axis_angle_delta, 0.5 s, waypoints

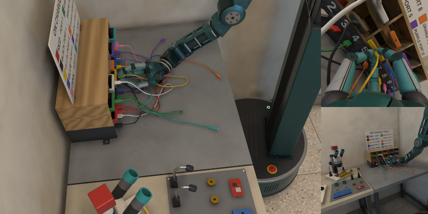R 575 193 85, 92 38 9, 30 -84 46, 4, tips 0 -10 153, 14 8 156, -5 3 152. Base. Camera 245 1081 1058, 13 -61 -78, -99 -14 -6

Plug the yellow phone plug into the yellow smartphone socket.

position: -0.2 0.0 0.0; gripper: 0.0; thumb: 0.0 0.2 -0.1; index: -0.6 -0.3 -0.2; middle: 0.8 -0.4 -0.4
base: 0.0 0.0 0.0
